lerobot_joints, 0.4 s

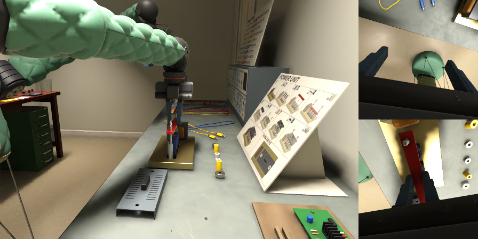R joints 107 24 -100 93 -75 86 -20, 798 15 922, 0 0 -100, 100 -6 0, 19. L joints 132 56 -111 110 116 -96 51, 671 310 1092, 0 1 -100, 0 -100 -1, 110. Torso joints 473. Camera 841 -711 1107, -4 97 -24, 100 4 1
{"right_j1.pos": 106.7, "right_j2.pos": 24.3, "right_j3.pos": -100.3, "right_j4.pos": 93.1, "right_j5.pos": -75.5, "right_j6.pos": 85.9, "right_j7.pos": -19.8, "right_grip.pos": 17, "left_j1.pos": 132.4, "left_j2.pos": 55.8, "left_j3.pos": -111.2, "left_j4.pos": 110.2, "left_j5.pos": 115.7, "left_j6.pos": -96.4, "left_j7.pos": 51.3, "left_grip.pos": 100, "t1.pos": 473.3}

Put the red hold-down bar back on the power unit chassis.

{"right_j1.pos": 104.9, "right_j2.pos": 24.4, "right_j3.pos": -101.1, "right_j4.pos": 93.7, "right_j5.pos": -77.3, "right_j6.pos": 84.3, "right_j7.pos": -19.2, "right_grip.pos": 0, "left_j1.pos": 132.4, "left_j2.pos": 55.9, "left_j3.pos": -111.2, "left_j4.pos": 110.2, "left_j5.pos": 115.7, "left_j6.pos": -96.4, "left_j7.pos": 51.3, "left_grip.pos": 100, "t1.pos": 473.4}
